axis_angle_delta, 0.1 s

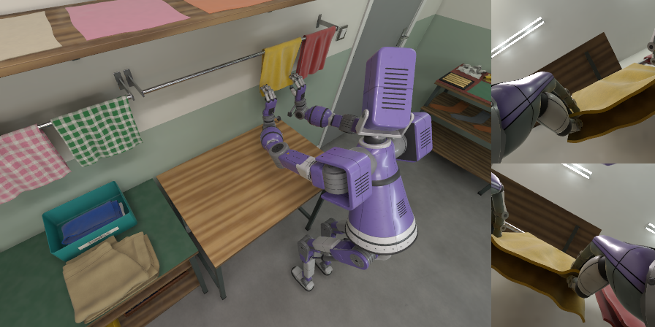R 684 -142 376, 78 22 58, -60 2 80, 0, tips 16 45 120, 19 58 123, 4 59 123, -12 59 122. L 677 30 376, 79 -6 60, 60 -5 -80, 10, tips 16 -33 124, 21 -58 126, 4 -58 125, -13 -58 122. Base. Camera -171 756 1052, 53 -39 -75, -57 -82 2

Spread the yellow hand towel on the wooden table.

right position: 0.0 0.0 -0.2; rotation: -0.97 0.24 -0.04 0.2; thumb: 0.3 2.3 -1.2; index: 0.1 -1.8 -0.7; middle: 0.0 -0.8 -0.3; ring: 0.0 -0.1 0.0
left position: 0.0 -0.1 -0.2; gripper: 0.2; thumb: -0.1 -0.4 0.0; index: 0.0 0.6 0.0; middle: 0.0 0.5 0.0; ring: 0.0 0.5 0.0
base: 0.0 0.0 0.0
